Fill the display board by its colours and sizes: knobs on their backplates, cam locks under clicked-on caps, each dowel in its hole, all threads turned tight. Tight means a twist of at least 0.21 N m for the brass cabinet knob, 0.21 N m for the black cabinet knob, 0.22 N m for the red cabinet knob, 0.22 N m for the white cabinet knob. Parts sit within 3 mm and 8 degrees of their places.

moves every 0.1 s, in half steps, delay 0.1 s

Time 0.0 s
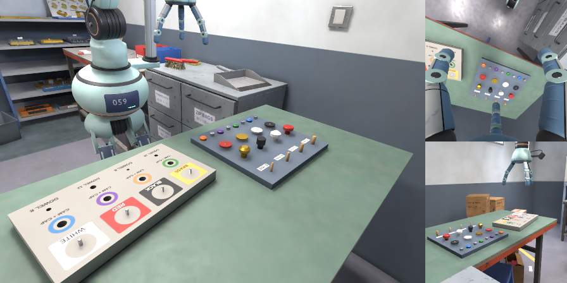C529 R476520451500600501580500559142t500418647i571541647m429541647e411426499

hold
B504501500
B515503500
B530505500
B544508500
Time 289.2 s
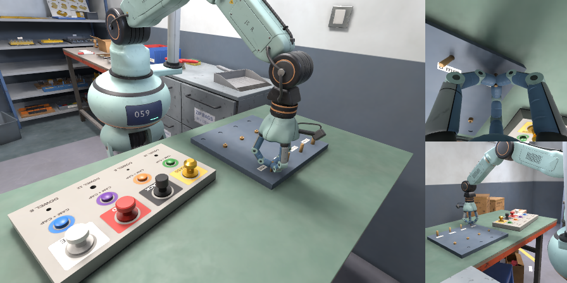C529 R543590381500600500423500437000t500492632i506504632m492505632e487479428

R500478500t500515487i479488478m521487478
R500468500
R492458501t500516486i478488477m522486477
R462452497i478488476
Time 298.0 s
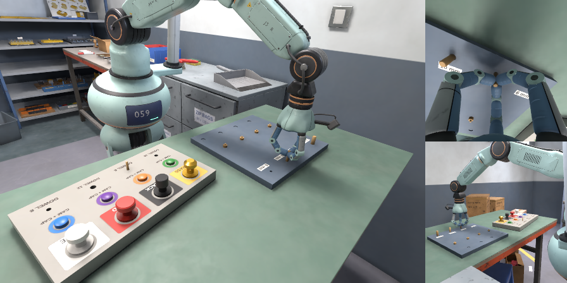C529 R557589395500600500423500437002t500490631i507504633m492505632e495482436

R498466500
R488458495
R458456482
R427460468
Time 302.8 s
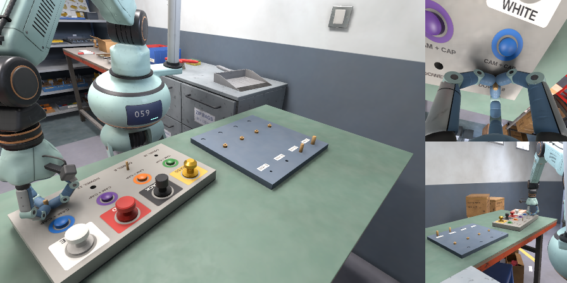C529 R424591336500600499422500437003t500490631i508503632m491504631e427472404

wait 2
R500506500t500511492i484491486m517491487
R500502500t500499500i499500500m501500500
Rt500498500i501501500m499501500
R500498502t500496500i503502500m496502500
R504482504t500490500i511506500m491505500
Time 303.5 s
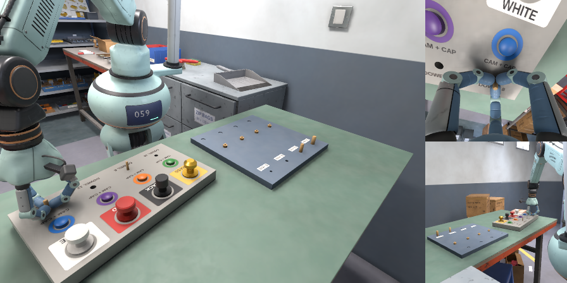C529 R424591337500600500422500437006t500488631i509504632m490504632e427472404

R515464507t500490501i511507500m491506500
R540454521t500494501i508505500m494505500
R567450532i503502501m498502501
R584458541
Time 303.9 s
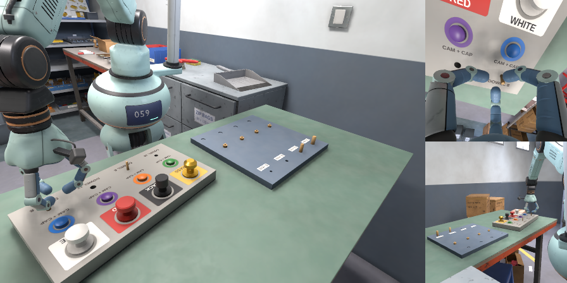C529 R430583340500600500422500437026t500479632i519510632m482510632e429467407

R588470542i499500500
R592478544
R594482544
R596486546
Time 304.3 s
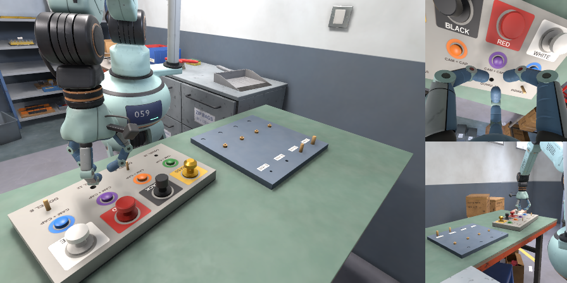C529 R450576349500600499422499437026t500479632i518511633m482510633e439458415

R594490546
R594494546
R594496546
R597498548
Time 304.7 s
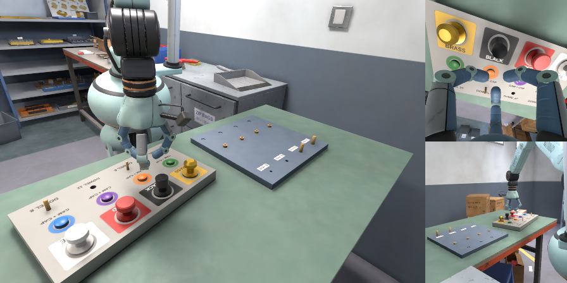C529 R470574360499600500422499437026t500479632i518511633m482510633e449454421

R596500546
R594500546
R594500546
R596500546
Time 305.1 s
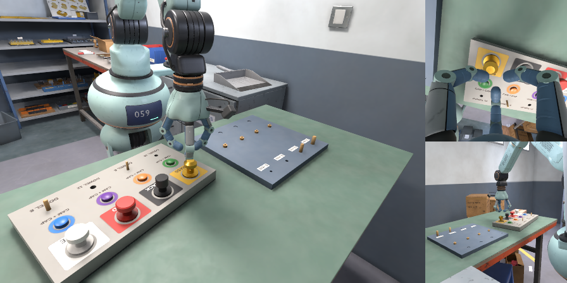C529 R491574370499600500422499437026t500479632i518511633m482510633e458453426

R597502548
R592502546
R594502546
R596504546
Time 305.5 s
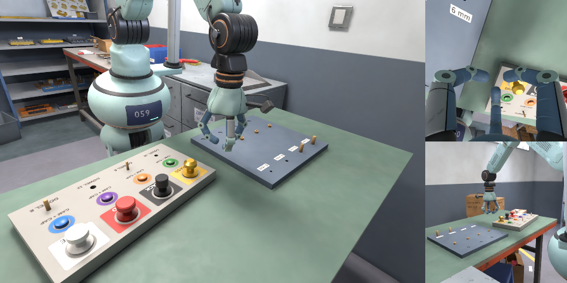C529 R512574380499600500423499437026t500479632i518511633m482510633e468455431

R594506546
R594506546500500498500
R594508546
R594510546
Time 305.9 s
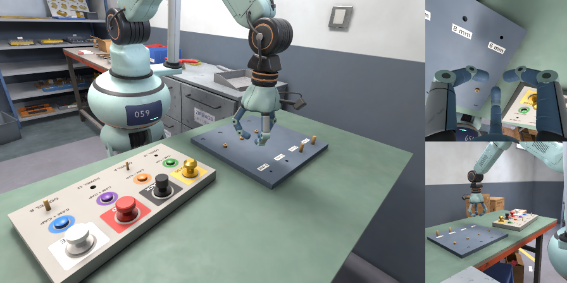C529 R534575391499600500422499437026t500479632i518511633m482510633e478460435

R594512546
R594514546
R592516544
R590522544
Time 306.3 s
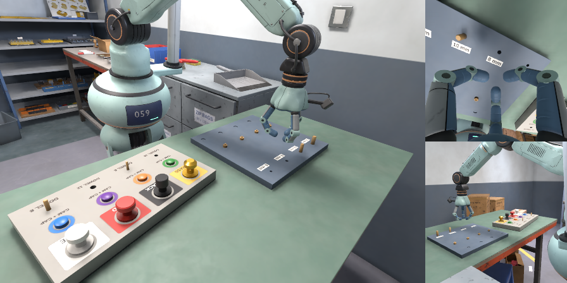C529 R554578401499600500422499437026t500479632i518511633m482510633e490469439

R584526541
R563528531
R538528519
R517518509
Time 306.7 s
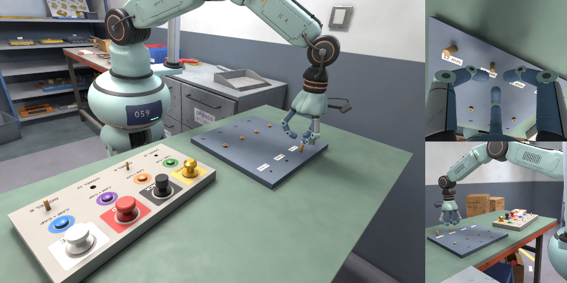C529 R570584409499600500423499437026t500479632i518511633m482510633e500482443

hold
hold
R500500498
hold
R500506500t500505500i496497500m505498500
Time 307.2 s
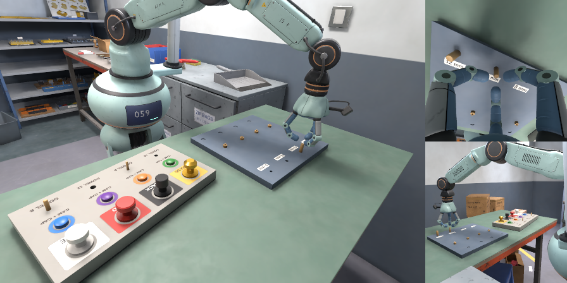C529 R571585409500600500423499437026t500479632i518511633m482510633e501484444

R500520498
R502528498i496498500m505498499
R502524500t500504501i495498500m505497500
R500514500t500503500i496498500m504497500
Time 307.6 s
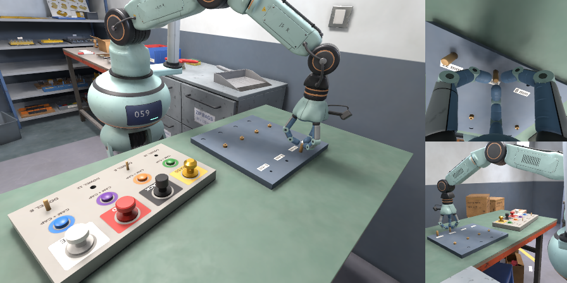C529 R571589409500600500423499437017t500483632i515508633m486508633e502487443

Rt500504500i496497500m504497500
Rt500504500i496497500m505497500
R500502500t500504500i496497500m505498500
Rt500504497i494497495m506497495
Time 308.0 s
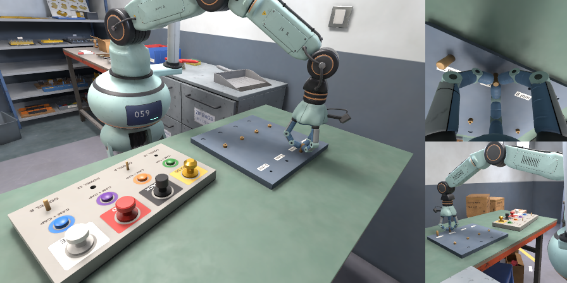C529 R571590409500600500423500437007t500487633i510506633m490505633e502488443

Rt500512490i483490484m517490484
R500498500t500519482i475486471m525486470
R500490500t500521482i473485469m527485468
R500484500t500520482
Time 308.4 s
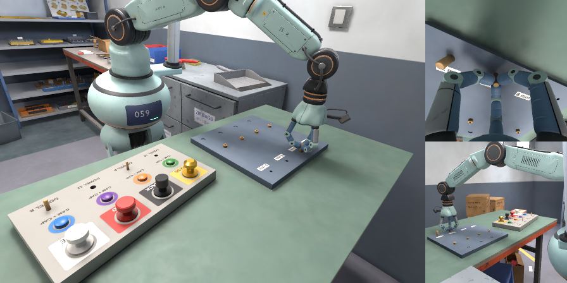C529 R571591409499600500423499437004t500489631i509505632m492505632e502488443

R500480500m526484468
R498474500
R494464499
R471460494
